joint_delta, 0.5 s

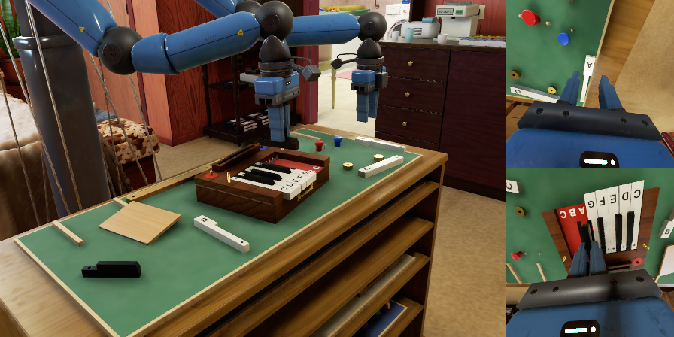R joints -25 40 65 -1 -103 -156, 613 24 136, 4 0 -100, 1 -100 0, 10. L joints 16 46 46 0 -92 -23, 663 379 92, 1 0 -100, 13 99 0, 37. Torso joints 663. Base. Camera 1075 -720 423, -54 75 -38, 82 57 -5

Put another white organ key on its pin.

R500499508500493500490 L500498511500492500500 T465 B500500500
